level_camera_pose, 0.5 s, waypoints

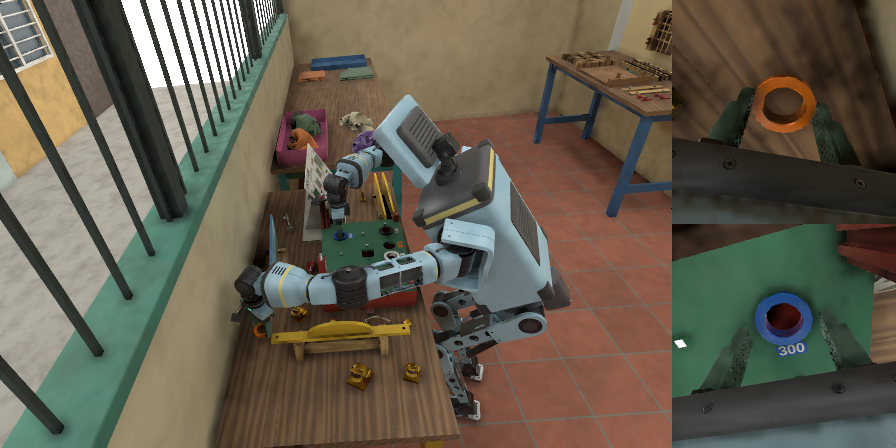R -63 954 1289, 0 100 0, -2 0 100, 66. L -324 1020 875, -1 100 0, -72 0 69, 57. Base. Camera 1065, -5 58 81, 100 8 0
R484738572500600500498500600066 L419755469499600500428500569057 B500500500

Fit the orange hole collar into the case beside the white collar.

L419745469499600500428500569047
